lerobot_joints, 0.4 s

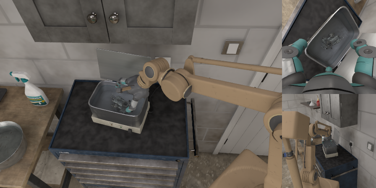R joints 87 21 115 17 63 39, 124 -631 245, 29 -44 -85, -67 -73 15, 112, tips 0 -67 119, 57 33 119, -58 33 120. Torso joints 197. Camera 422 -149 956, -37 -50 -78, -77 64 -5
{"j1.pos": 86.6, "j2.pos": 21.3, "j3.pos": 115.1, "j4.pos": 17.0, "j5.pos": 62.9, "j6.pos": 39.3, "grip.pos": 84, "thumb_x.pos": 0.0, "thumb_y.pos": -66.6, "thumb_z.pos": 119.3, "index_x.pos": 57.0, "index_y.pos": 32.9, "index_z.pos": 119.4, "middle_x.pos": -57.8, "middle_y.pos": 33.4, "middle_z.pos": 119.8, "t1.pos": 197.3}

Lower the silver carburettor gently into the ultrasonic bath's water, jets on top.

{"j1.pos": 86.6, "j2.pos": 19.4, "j3.pos": 115.1, "j4.pos": 17.0, "j5.pos": 63.1, "j6.pos": 39.2, "grip.pos": 84, "thumb_x.pos": 0.0, "thumb_y.pos": -66.7, "thumb_z.pos": 119.1, "index_x.pos": 57.2, "index_y.pos": 33.1, "index_z.pos": 119.4, "middle_x.pos": -57.9, "middle_y.pos": 33.6, "middle_z.pos": 119.6, "t1.pos": 197.3}
